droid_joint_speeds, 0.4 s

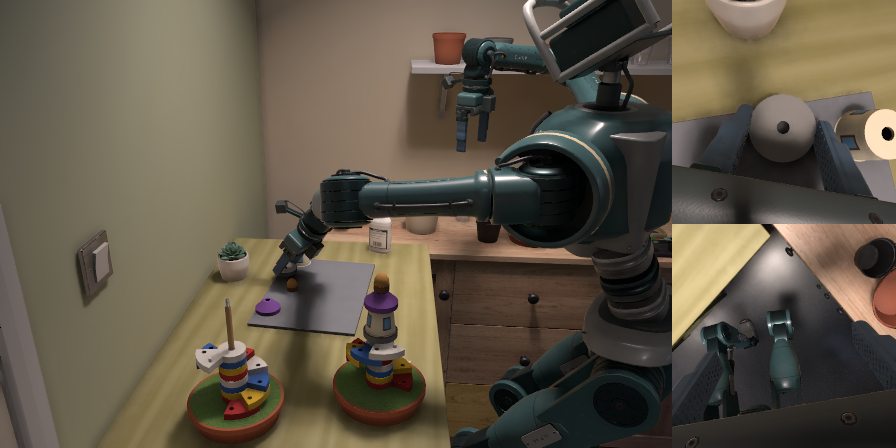R joints 123 54 -98 118 -64 98 -115, 361 -208 298, 0 0 -100, 0 -100 0, 110. L joints 85 30 -109 79 -126 52 73, 640 173 39, 57 4 -82, 7 -100 0, 53. Torso joints 322. Base. Camera -192 1098 649, 55 -74 -38, -81 -59 -1

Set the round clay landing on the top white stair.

[-0.02, 0.01, -0.01, 0.02, -0.02, -0.02, 0.00, 0.00, 0.29, 0.32, 0.07, 0.44, 0.08, 0.57, 0.44, 0.61, 0.010, 0.000, 0.000, 0.000]
